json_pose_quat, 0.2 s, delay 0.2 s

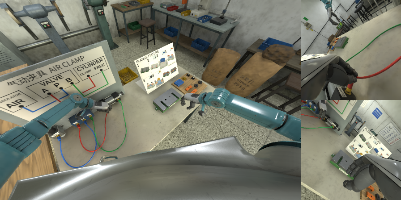R 375 -298 164, 1 0 -100, 91 42 1, 20, tips 15 29 124, 24 64 125, 6 65 125. L 486 232 69, 15 0 -99, -7 100 -1, 0, tips 15 -42 125, 26 -51 126, 7 -57 128. Base. Camera 89 -15 717, 56 -10 -83, -18 -98 0
{"right": {"position": [0.375, -0.298, 0.164], "rotation": [0.001, 0.539, 0.842, 0.003], "gripper": 0.020, "thumb": [0.015, 0.029, 0.124], "index": [0.024, 0.064, 0.125], "middle": [0.006, 0.065, 0.125]}, "left": {"position": [0.486, 0.232, 0.069], "rotation": [0.076, -0.037, 0.996, -0.002], "gripper": 0.000, "thumb": [0.015, -0.042, 0.125], "index": [0.026, -0.051, 0.126], "middle": [0.007, -0.057, 0.128]}, "base": [0.000, 0.000, 0.000]}

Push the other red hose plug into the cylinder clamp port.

{"right": {"position": [0.377, -0.297, 0.163], "rotation": [0.001, 0.539, 0.842, 0.001]}, "left": {"position": [0.498, 0.239, 0.069], "rotation": [0.086, -0.045, 0.995, 0.003], "thumb": [0.016, -0.056, 0.120], "index": [0.022, -0.041, 0.123], "middle": [0.005, -0.043, 0.122]}}
